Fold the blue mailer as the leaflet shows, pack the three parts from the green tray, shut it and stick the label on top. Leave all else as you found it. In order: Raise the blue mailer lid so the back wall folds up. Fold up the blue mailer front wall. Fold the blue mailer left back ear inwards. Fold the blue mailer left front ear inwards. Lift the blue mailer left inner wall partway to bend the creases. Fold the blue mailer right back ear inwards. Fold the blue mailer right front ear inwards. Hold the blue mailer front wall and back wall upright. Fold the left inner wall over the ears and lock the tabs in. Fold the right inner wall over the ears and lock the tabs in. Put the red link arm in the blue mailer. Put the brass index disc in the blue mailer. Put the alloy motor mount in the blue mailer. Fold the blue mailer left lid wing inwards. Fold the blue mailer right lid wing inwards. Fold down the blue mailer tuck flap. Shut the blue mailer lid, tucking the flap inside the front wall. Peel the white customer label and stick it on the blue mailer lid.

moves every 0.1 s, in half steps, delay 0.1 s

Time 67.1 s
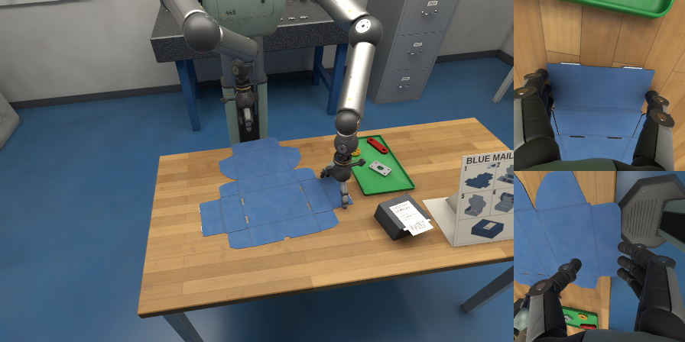C546 R484686498504598480482521596055t500463645i523535646m500535646r477535646e461575455 L567715430500600500522500402126t500581642i523421644m500420643r477420643e582592483

L489506507498502500500
hold
hold
L496506504
L498506502 B499498501
L500506498 B498495503
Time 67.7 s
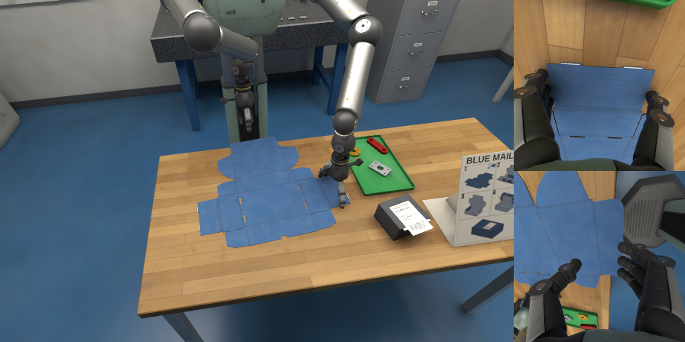C546 R484686498504598480482521596055t500463645i523535646m500535646r477535646e461575455 L565715430500600501521501402126t500581642i523421644m500420643r477420643e582591483

L503506494498502500500 B497492505
L505506493498504500500 B496490506
L507506491 B495489507
L509506489498502500500 B494488507
L509506491498504500500 B495489506
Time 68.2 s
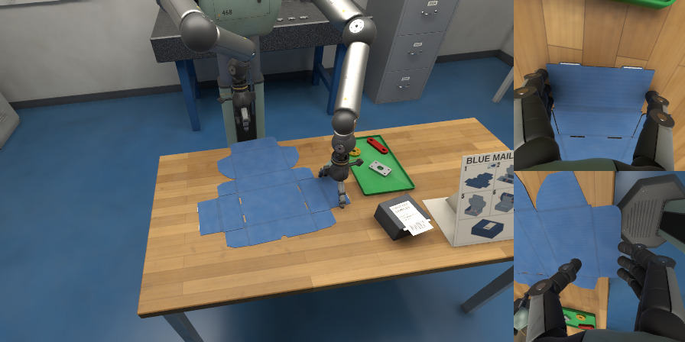C546 R480686499505598480480521596055t500463645i523535646m500535646r477535646e459575456 L565715430500600500521500402126t500581642i523421644m500420643r477420643e577592485

L507506495 B496491505
L502506496t500495503 B497493504
L500506498 B498496503
Lt500494503
L498506504
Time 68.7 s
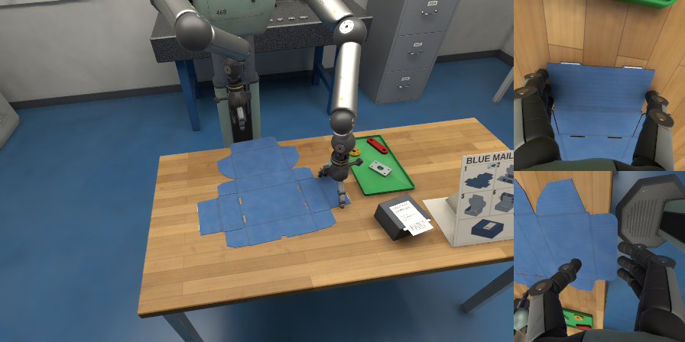C546 R476686500505598480478521595055t500463645i523535646m500535646r477535646e456575456 L565715430500600500521500402126t500581642i523421644m500420643r477420643e571593487

Lt500496502i500501500r500502501
Lt500497501
Lt500498501
Lm500502501
Lt500496502i500502501m500503501
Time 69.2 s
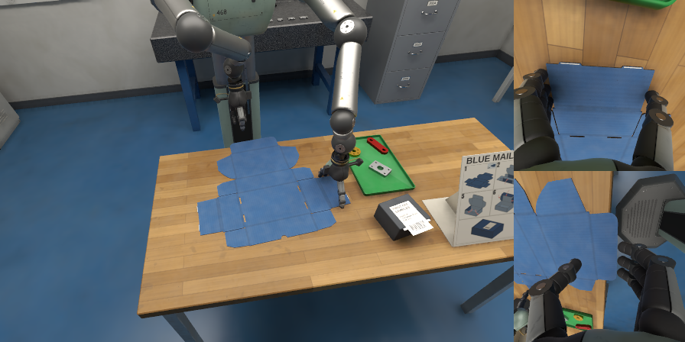C546 R477686500505598480478521595055t500463645i523535646m500535646r477535646e456575456 L565715430500600500521500402126t500581642i523420643m500420643r477420643e572593487

Lt500495502r500503501
hold
Lt500495503m500503502
R500504502 L498500502500500500500
R500518502 L498502502
R500534502e486534498 L498506502t500495502i500503502m500504502r500503502
R502550504e470564499 L498506504t500495502r500504502
R502560504e471570505 Lt500496502r500504502
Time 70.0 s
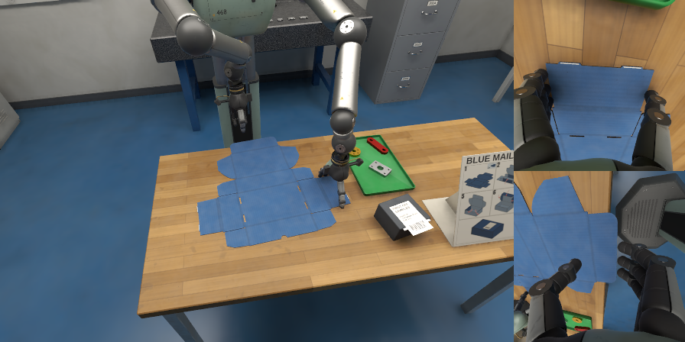C546 R477690501505598480478521595055t500463645i523535646m500535646r477535646e455579457 L565715430500600500521500402126t500580643i523420643m500420643r477420643e571593487

R502564504496500500500e473574507 Lt500497501i500502501m500503501r500503501
R502562504492500497500e476576515 Lt500498500
R499564506488500497500e481580524 Lt500499500
R498556504484500496500e487574529
R497546506484500496500e497558528 Lt500496502m500504502r500503502
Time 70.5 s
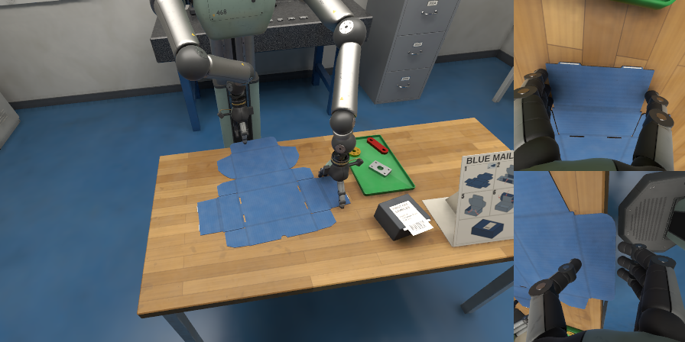C546 R477707501506597475478526594055t500463645i523535646m500535646r477535646e449600460 L565715430500600500521500402126t500580642i523420644m500420643r477420643e571593487

R500530502488500497500e502534520 Lt500494503i500503501r500504502
R503514494e491514505
R503502488e481502494
R502500484e475500489
R502500486e479498492 Lt500496502r500503501
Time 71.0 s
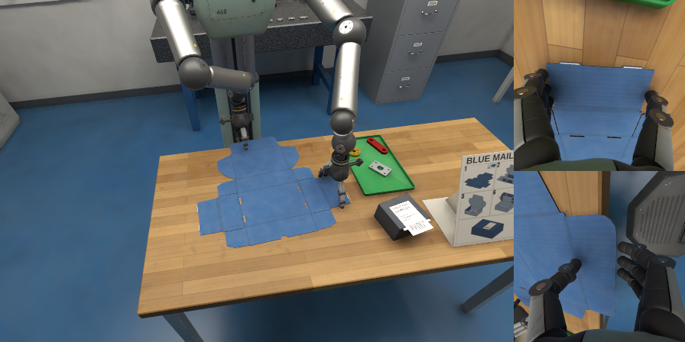C546 R478714500507594467479534592055t500463645i523535646m500535646r477535646e447609465 L565715430500600500521500402126t500580642i523421644m500420643r477420643e571593487

R501498494e489498495 Li500502501
hold
R500498502 Lm500503502
hold
hold
R498486500 Lt500497502m500503501
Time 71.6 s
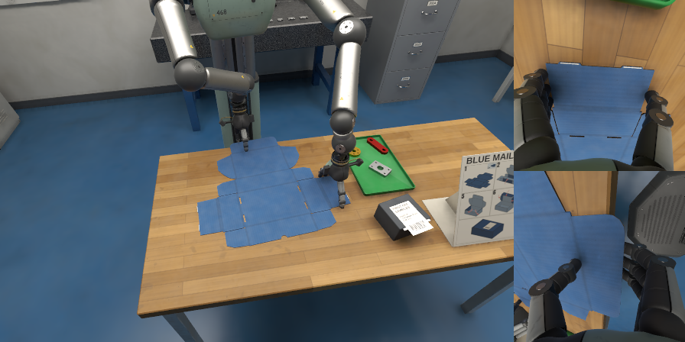C546 R478715498507594467479534592055t500463645i523536646m500536646r477536646e444609464 L565715430500600500521500402126t500580642i523420643m500420644r477420643e571593487

R498472500502500500500 Lt500498501i500502501
R500462498504500500500 Lt500499501r500502502
R500456496506500503500 Lm500502501
R501450492508500503500 Lt500499500
R501442488508500501500e501438472
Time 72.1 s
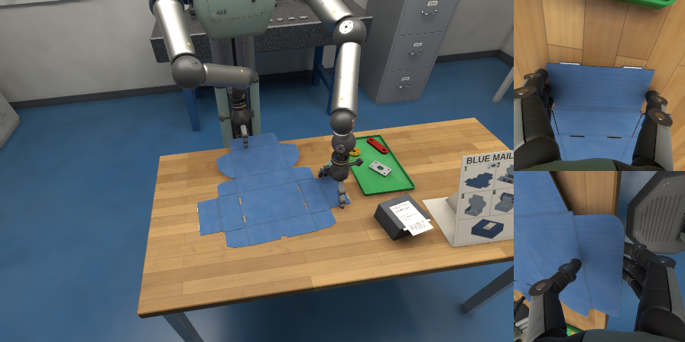C546 R478707498507595470479531593055t500463645i523536646m500536646r477536646e444605461 L565715430500600500521500402126t500581642i523420643m500420643r477419643e571593487

R504434484508500501500e510416469 Lt500499500
R506424481510500503500e498410468
R508412469514500504500r500499500e484388468 Lr500502501
R509402459514500504500e464382466
R512402447512500503500m500499500e445398474
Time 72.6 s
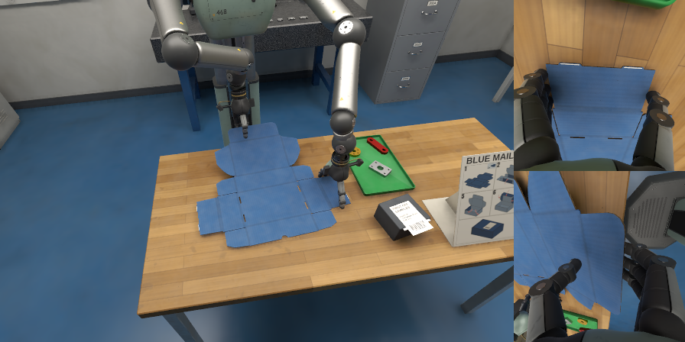C546 R480688492505598479478522595055t500463645i523536646m500536646r477536646e443582453 L565715430499600501521501402126t500582641i523420643m500420644r477419644e571593487

R515404435510500503500e436410481
R516412429510500501500e431420488
R519414422508500501500r500498500
R522424416508500501500 Lm500503501r500503501
R524428410r500497500 L500506504
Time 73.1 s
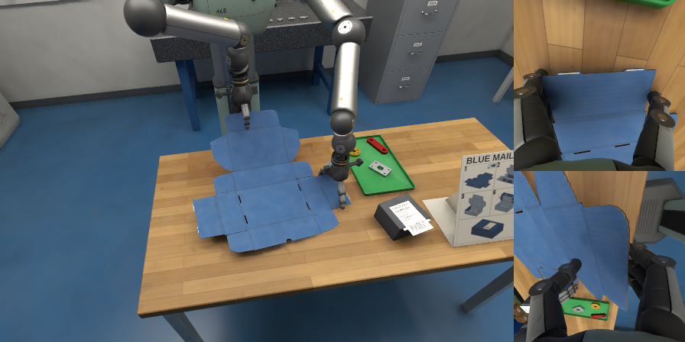C546 R483663474503599488477513597055t500463645i523536646m500535646r477537647e428558449 L565715430500600501522501402126t500583640i523420643m500420643r477419644e570593487

R525436406494502499500 Lt500496502r500503501
R523444406482502496500 Lt500494503i500504502m500504501r500504501
R524452400475500493500r500497500 Lt500492504i500505502m500505502r500505502
R524460400471500493500e503472508
R524468396469500492500
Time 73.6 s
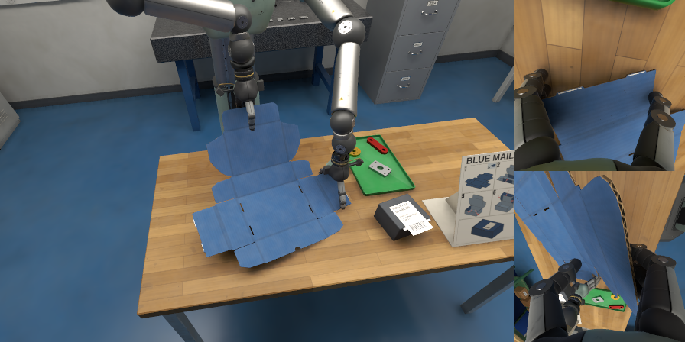C546 R490646448505598479478521595055t500463645i523536646m500535646r477536647e421547450 L565715430500600500522500402126t500584640i523421644m500421643r477421644e571593487

R526478396467500492500
R526488394461502491500r500497500 Li500503502
R524498394455502491500
R526510394451500488500
R526524396449500486500
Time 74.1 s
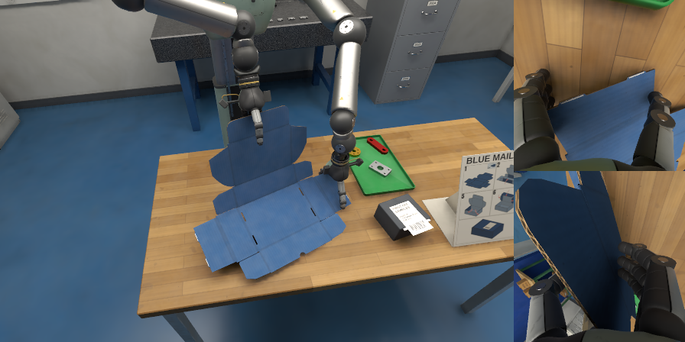C546 R497641418512584448481554582055t500463645i523536646m500535646r477536647e424546450 L565715430500600500522500402126t500584640i523422645m500422644r477422644e571593487

R524538400449500486500
R523548408449500486500
R521556418451500486500r500494499 Lt500498502i500498499m500498500r500499500
R520560428455500487500r500493499e540576503 Lt500498501
R516556449463500488500t500501500e542572507 Lm500498499r500499499
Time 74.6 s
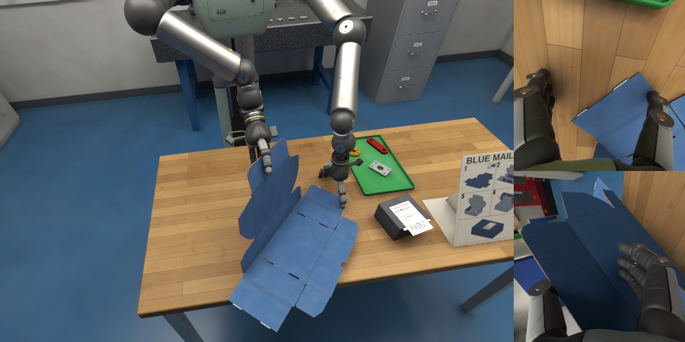C546 R502651390519551416488586550056t500462645i523536646m500535646r477537647e431561449 L565715430500600500522500402126t500582641i523422645m500422644r477421644e571593487

R512554465469500488500e543570511 Li500499499
R515550476473498491500e550572518
R512544481477498493500t500503499e548564520 Lt500497502
R507512505494498497500t500502500r500498500
R500482532518500504500t500505500i500498500m500498500r500498500 Lt500496502
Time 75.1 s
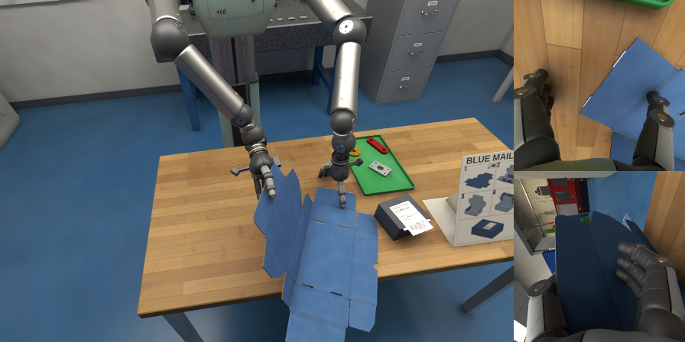C546 R505663378521524405494597523057t500460645i523536646m500535646r477534646e441577451 L565715430500600500522500402126t500582641i523420643m500420643r477420643e571593487

R494452552533502508500t500509500i500496500m500496500r500497500 Lr500500501
R488430569541500509500t500509499i500495500m500495500r500495500e407458483 Lr500501501
R485424583545500509500t500505500i500498500m500498500r500497500e418478493 Lt500496502m500501501
R484430591549500510500t500504500i500496500m500496500r500495500e444486494 Lm500502501
R481442594549500512500t500502500e476476497 Lt500496502i500502501r500502501
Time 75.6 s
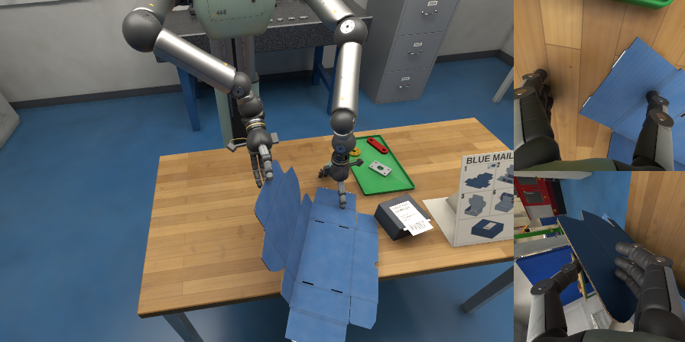C546 R503651392519552417488585551046t500468644i523532646m500531647r477532647e423569448 L565715430500600499522499402126t500582641i523419643m500419643r477420643e572593488

R479454598549500512500t500495500i500503500m500503500r500504500e496454500 Lm500502501e486510496
R476468602549500512500t500493500i500505500m500506500r500506500e508430503 Lt500495503
R474480606547500513500e513418508 Lr500502501
R474492606545500513500e515418512 Li500502501
R474504608541502511500e515428514 Lm500502501
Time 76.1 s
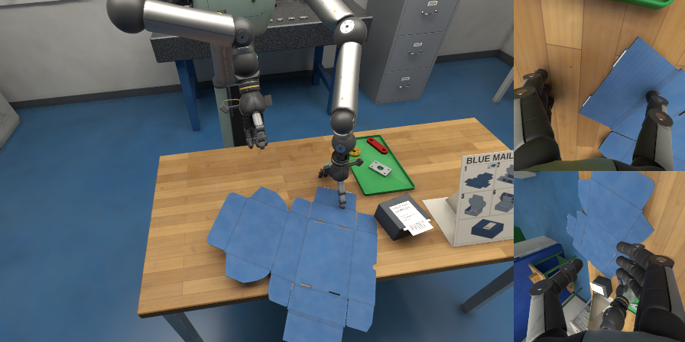C546 R497641419513584447481555582052t500465644i523534646m500534647r477534647e420554449 L565715430500600499522500402126t500581642i523420643m500420643r477420644e572593488

R474514602535502510500e513450512
R475520596533500510500e506482505 Lr500502501
R478524584527500507500 Lt500495502i500502501
R479526574524500505500
R483528562520500504500
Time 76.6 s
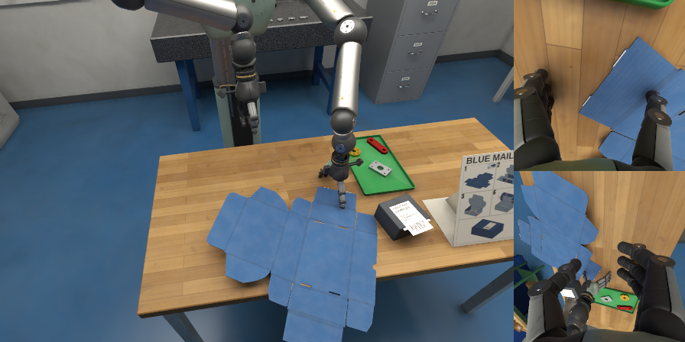C546 R491646445506597475478526594055t500463644i523535646m500535647r477535647e422545451 L565715430500600499522499402126t500581642i523420643m500420643r477420644e572593488

R486524551516500504500
R492514531510500503500
Lr500503501
hold
Lm500503501
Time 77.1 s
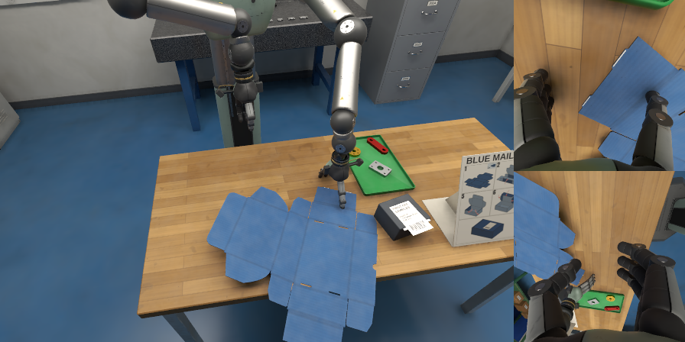C546 R488651456503599486478514596055t500463644i523535646m500535647r477535647e422549450 L565715430500600499522500402126t500581642i523420643m500420643r477421644e572593488

hold
Li500503502m500503502
Lt500494503
R500500502
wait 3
R500478500 L497504506t500497501i500499499m500499499r500499500
R500454500e495466507 L497500506t500502498i500495496m500495496r500495497
R503434494e496436516 L497492506t500505496i500492494m500492494r500491495
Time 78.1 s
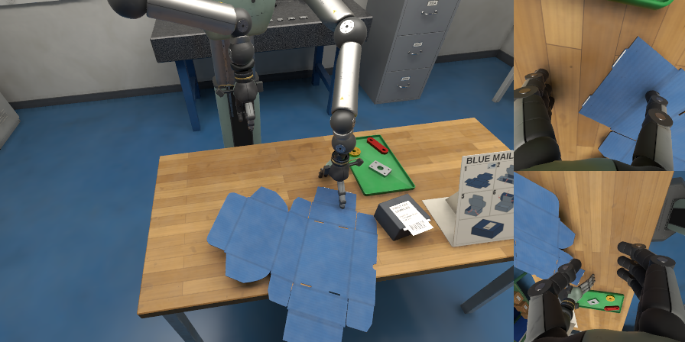C546 R488650456503599486478514596055t500463644i523535646m500535647r477535647e422548450 L565714430500600500522500402126t500581642i523421644m500421644r477421644e572593487

R504428482e496432520 L497478506t500506495i500492494m500492493r500492494
R509448457e496460514 L500458504t500506496i500495497m500495497r500495497
R516476433 L497440506500504500500i500498499m500498499
R517490417 L493420509500520500500
R515500421t500501500i500498500m500498500r500498500 L484406514502542500500t500502499i500502501m500501501r500503502
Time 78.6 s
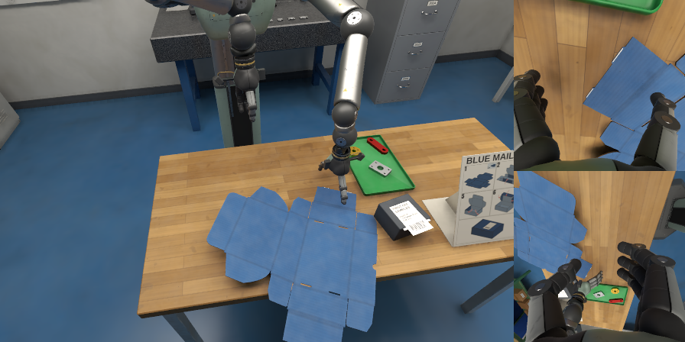C546 R491635446503599486478514597055t500463644i523535646m500535647r477535647e421536453 L565706431500600499520500402126t500587637i523412638m500412638r477412638e577586488

R504532446506500501500t500505500i500495500m500495500r500495500 L473406525502570500500t500498502i500505503m500504503r500507504
R493568475512500503500t500508500 L466418534500590498500t500494505i500508506m500508505r500510506e523434509
R487584486514500504500t500505500i500495500m500495500r500495500 L464426536500600498500t500490507i500511507m500510507r500511507e517440508
R485586486514500504500t500504500i500495500m500495500r500495500 L464432536502602498500t500488507i500512506m500511506r500512505e511446507
R487584486514500502500t500504500i500495500m500495500r500495500 L464438536502600498500t500487505i500512504m500512504r500512503e511456509
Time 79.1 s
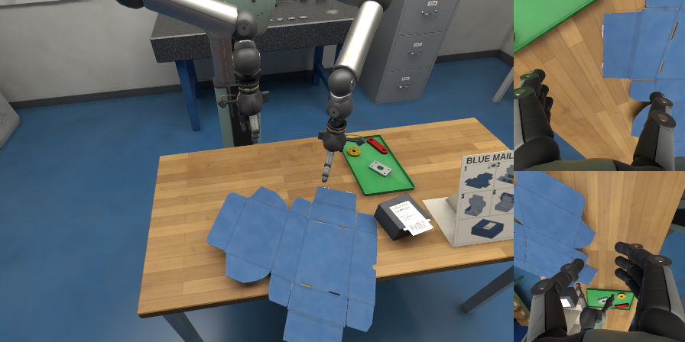C546 R491648433501600495478505597045t500468645i523531647m500531647r477531647e425545451 L558683437500600499453499412126t500585640i523419643m500419642r477421644e586566491

R487584486514500502500t500501500i500499500m500499500r500499500 L464440534502596500500t500488503i500512502m500512502r500512501
R487586486516500504500t500508498i500496499m500496499r500496499 L469448529502582500500i500510501m500510501r500510500
R487580488514500504500t500501500i500499500m500499500r500499500 L477462522502560500500t500497500i500510500m500510500r500510500
R489568491512500501500t500501500 L486478513502534500500t500498500i500510500m500510500r500510500
R491550493508500501500t500508498i500495499m500495499r500495499 Lt500495500i500510500m500511500r500511500
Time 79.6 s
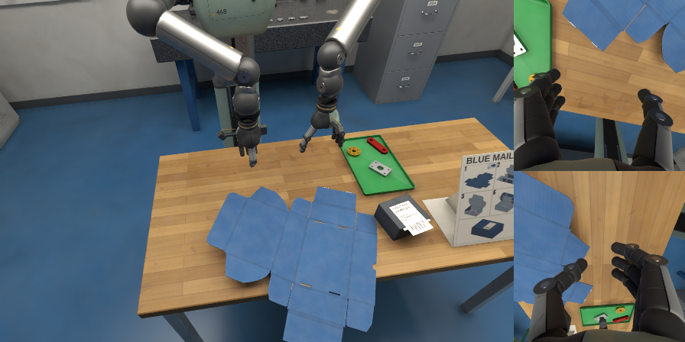C546 R488671429498600509478490597035t500473644i523526646m500526646r477526646e431561449 L550669445500600499404500473116t500570645i523437647m500436647r477439647e588553494

R494524497t500500501i500500501m500499500r500499500 Lt500492500i500511500m500511500r500510500
R496506502500500500500t500503500i500498500m500498500r500498500 Lt500489500i500509500m500509500r500504500
R498498502t500497502i500502501m500502501r500502501 Lt500489500i500504500m500504500r500504500
Rt500498501i500501500 Lt500489500i500503500m500503500
Lt500490500
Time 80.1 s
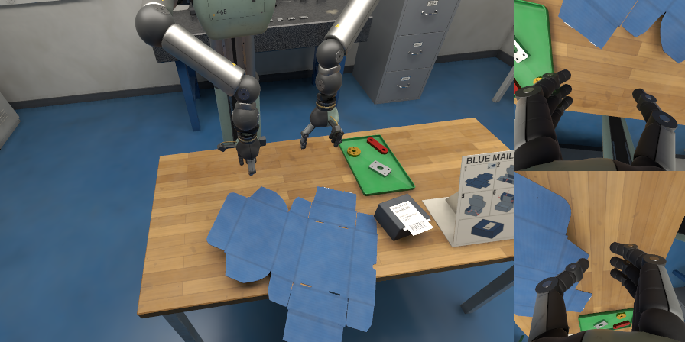C546 R487678428497599514478486596032t500475644i523524647m500524646r477524646e434566449 L550668445500600500403500477092t500560645i523451647m500450647r477450647e588553494

Lt500495501i500504500m500505500r500504500
Lt500501500i500500499m500501500r500501500
L500500500t500499500
Lt500497499i500501500m500501500r500501500
L498498502t500485499i500507500m500506500r500506500
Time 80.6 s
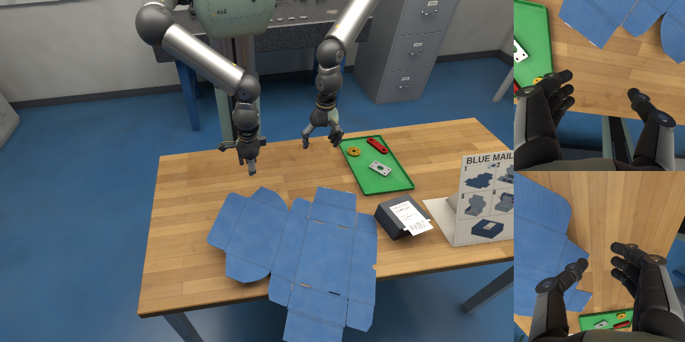C546 R487678428497599513478486597034t500473645i523525647m500525647r477525647e434566449 L550668445500600500403500477083t500554646i523453646m500453647r477453647e588553494

Lt500497499i500499500m500499500r500499500
Li500498500
Rt500497501i500504501m500503501r500504501
Rt500485504i500517503m500514503r500517503
Rt500472504i500550498m500531503r500547499
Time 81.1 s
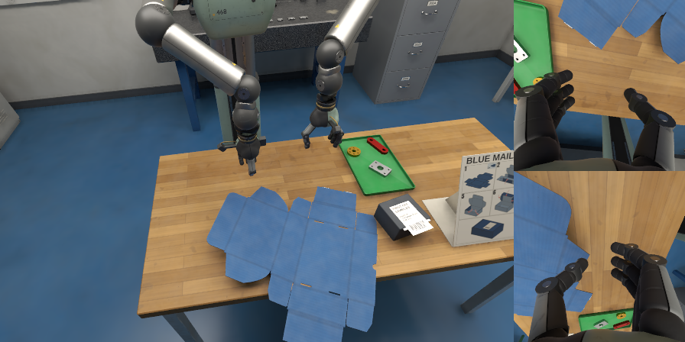C546 R487678428497599513478486597035t500473645i523526647m500526647r477526647e434566449 L550668445500600500403500477078t500548645i523453647m500453647r477453647e588553494

Rt500460501i500564488m500539500r500560490
Rt500464497i500553484m500535496r500554484
Ri500533483m500522496r500536482
Rt500485496i500515489r500516489
Ri500508493r500508494
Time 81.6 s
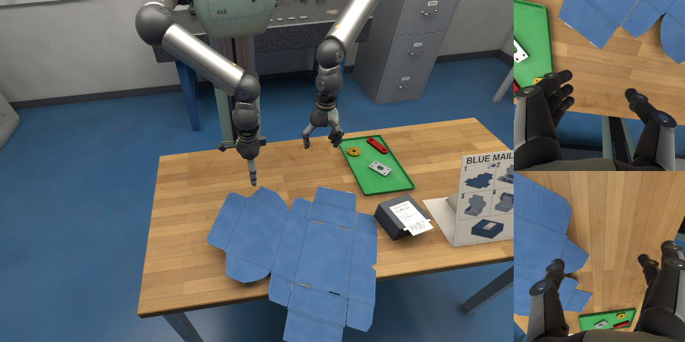C546 R487678428497599513478486597121t500432647i523594636m500570647r477594636e434566449 L550668445500600500403500477079t500549645i523452647m500452647r477452647e588553494

Ri500504496r500504496
Rt500498499 B502500500
B508500500
Rr500501499 B517500500
B526500500
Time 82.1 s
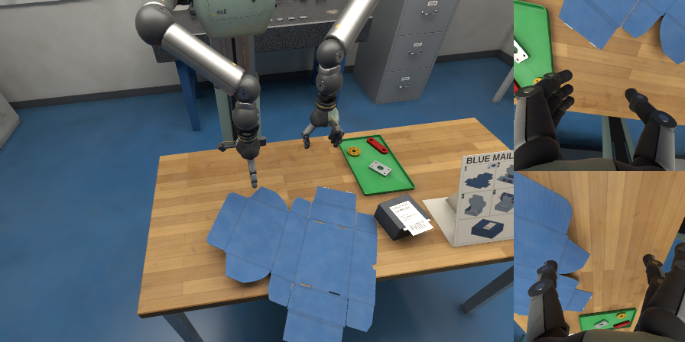C546 R487678428497599513478486597126t500424645i523602629m500574647r477602630e434566448 L550668445500600500403500477079t500549645i523452647m500452647r477452647e588553492

B533500500
B539500500
B543500500
B546500500
B546500499
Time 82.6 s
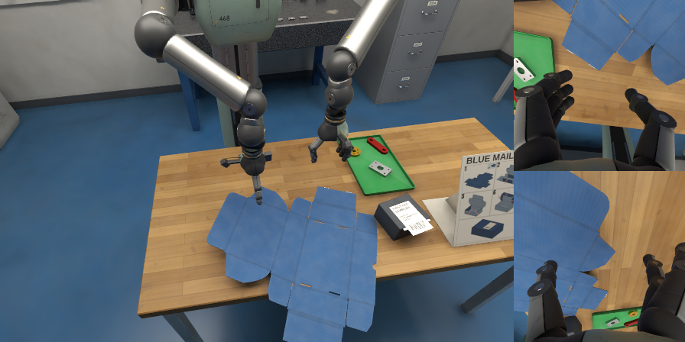C546 R492678408497599513478486597126t500424645i523602629m500574647r477602629e438566430 L554668425500600500403500477079t500549645i523452647m500452647r477452647e592553474

B545500499
B542500500
B537500500
B530500500
B523500500
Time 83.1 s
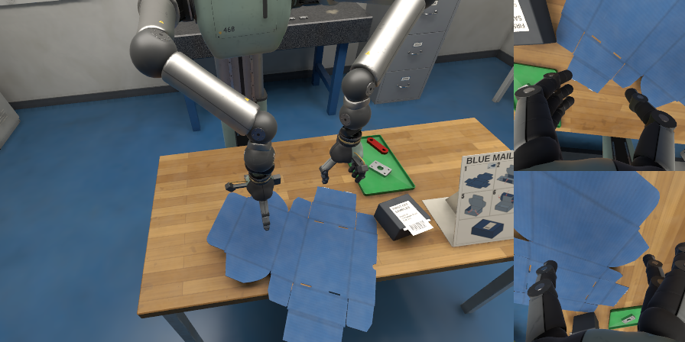C546 R497678387497599514478486597126t500424645i523602629m500574647r477602629e443566407 L559668404500600500403500477079t500549645i523452647m500452647r477452647e597553451

B515500500
B507500500
hold
hold
hold
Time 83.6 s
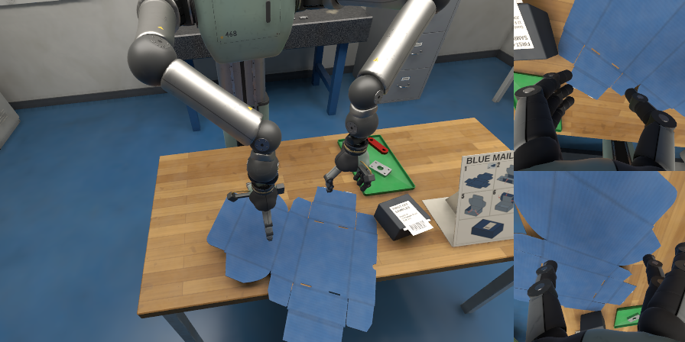C546 R499678378497599513478486597126t500424645i523602629m500574647r477602629e444566399 L561668395500600500403500477079t500549645i523452647m500452647r477452647e599553444

hold
hold
R498502500 L498502500
R498514504e504518500 L498512504e496518498
R498530504e504536500 L498530504e498536498
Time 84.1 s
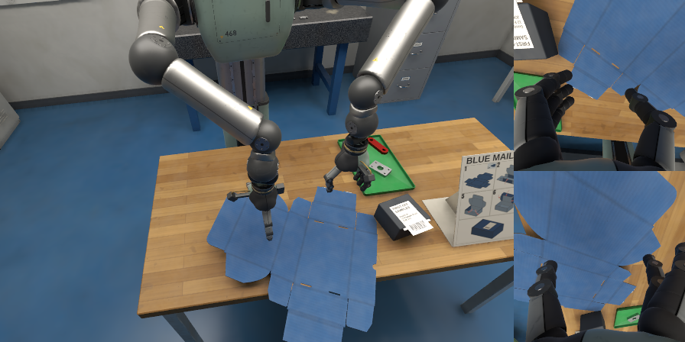C546 R498678378497599513478486597126t500424645i523602629m500574647r477602629e445566400 L561668395500600500403500477079t500549645i523452647m500452647r477452647e599553444

R498542504e506548501 L500542504e496548496
R500544500e508546501 L500544500e494546495
R500548502e508550501 L498546502e494548495
R498538502e504546500 L498540502e496544498
R498524504e500534500 L498524502e498534500
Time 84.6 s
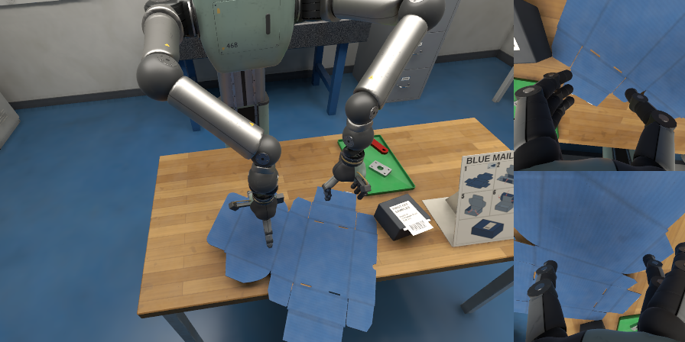C546 R499690378497599513478486597126t500424645i523602629m500574647r477602629e445578400 L561680395500600500403500477079t500549645i523452647m500452647r477452647e599564444

hold
L498498504
hold
R498502502
hold
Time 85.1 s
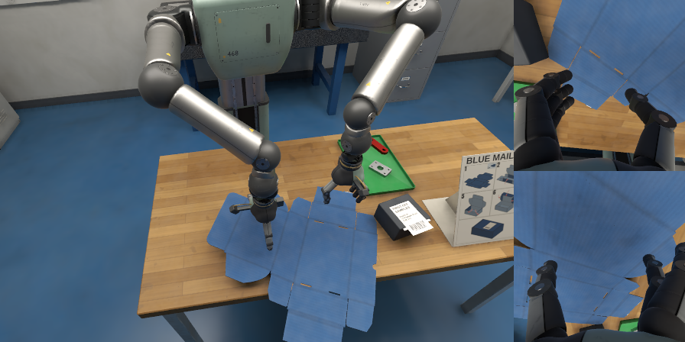C546 R498693379497599513478486597126t500424645i523602629m500574647r477602629e445581399 L561683396500600500403500477079t500549645i523452647m500452647r477452647e599568444

R498502502t500503500m500498500 L494500503
R498514502t500506500m500494500 L476504517
R498526502t500509500m500491500 L452510533
R500530502t500510500m500490500 L430518546
R500526500t500510500m500490500 L413522555
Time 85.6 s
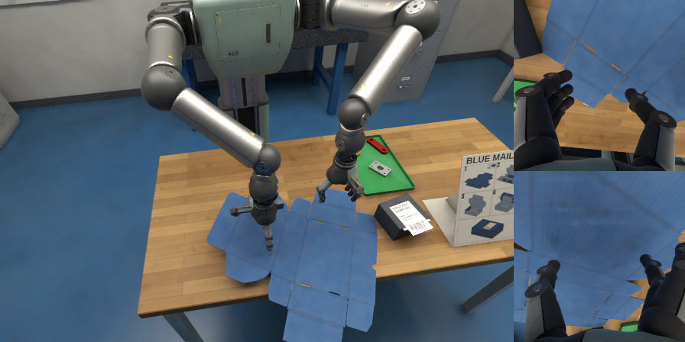C546 R498697378497599514478486597121t500430645i523602629m500568647r477602629e446584400 L556685399500600500403500477079t500549645i523452647m500452647r477452647e598569443

R498514500t500509500m500489500 L411522560
R498504502t500507500m500489500 L411522560
Rt500506500m500489500 L409522560
Rt500506500m500489500 L413522558
Rt500507500m500489496 L428518546
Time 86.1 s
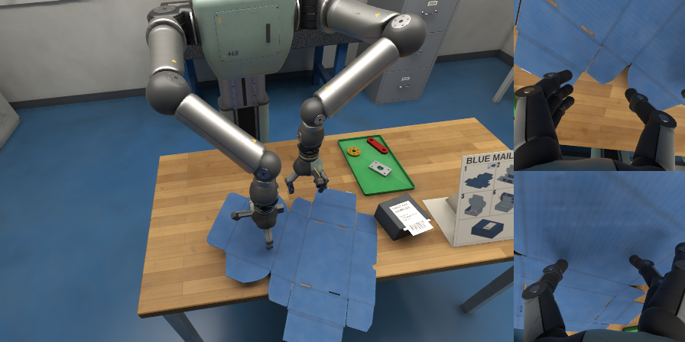C546 R499701378497599513478486597092t500442645i523602629m500552647r477602629e447587400 L532691415500600500403500477079t500549645i523452647m500452647r477452647e588576436

Rt500508499m500489491 L450512535e458516479
Rt500508499m500489487 L474506519
Rt500509497m500490487
Rt500509495m500490492
Rt500509491m500496496
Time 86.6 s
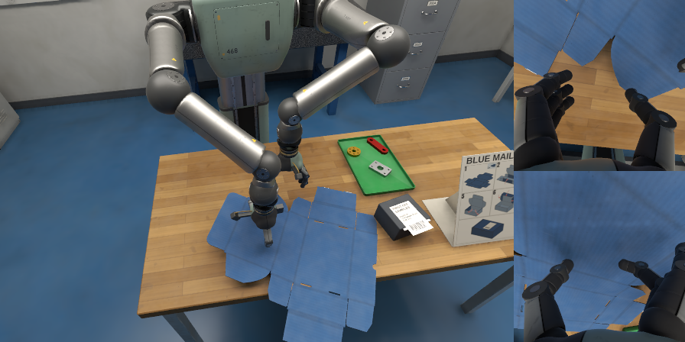C546 R498701378497599513478486597064t500452645i523602629m500534634r477602629e448586400 L521694422500600500403500477079t500549645i523452647m500452647r477452647e580579432

Rt500509489m500497499
Rt500510488m500496500
R498498504t500510492
R497498506t500508496
Rt500501503i500499501m500492497r500498502
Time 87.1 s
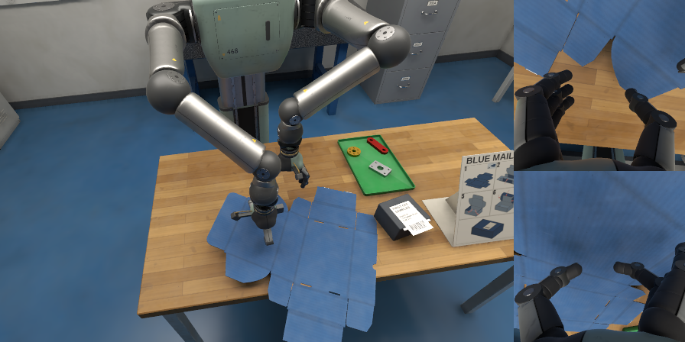C546 R499700378497599513478486597043t500466632i523602629m500527631r477602629e447586400 L521694422500600500403500477079t500549645i523452647m500452647r477452647e580579432

Rt500495502i500501500m500500499r500501500
Rt500498500m500501500
Rt500501498
R498492502i500499501 L500492504
R500478502e506484501 L500478504e500482500
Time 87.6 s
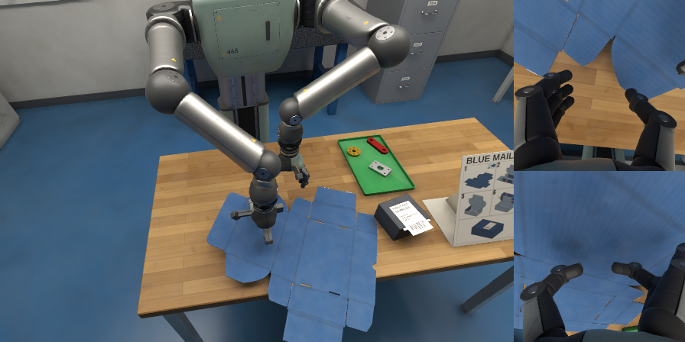C546 R498700378497599513478486597039t500468630i523603628m500525630r477603629e447586400 L521694422500600500403500477079t500549645i523452647m500452647r477452647e580579432

R500462502t500504499e506468501 L500464502e498466500
R500452502t500503500e504460500 L498454502e500458500
R498460504e504468500 L498460504e500466500
R498462502e506468503 L500462502e500466500
R498468502t500501500e510468503 L500468500e498466500
